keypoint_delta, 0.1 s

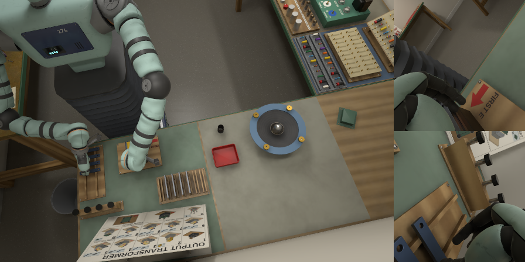R -561 1049 247, -33 94 -10, 21 -3 -98, 12, tips 12 22 104, 13 56 105, 5 37 62. L -290 1021 330, -7 100 0, 6 0 -100, 44, tips 12 -11 104, 18 -68 106, 3 -68 105. Base. Camera 1097, -6 93 37, 100 7 0

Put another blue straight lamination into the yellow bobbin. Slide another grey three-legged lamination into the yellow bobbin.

R500506500499499505501499496t500500501i500500500m500500500 L499501499t500500500i500500500m500500500 B500500500
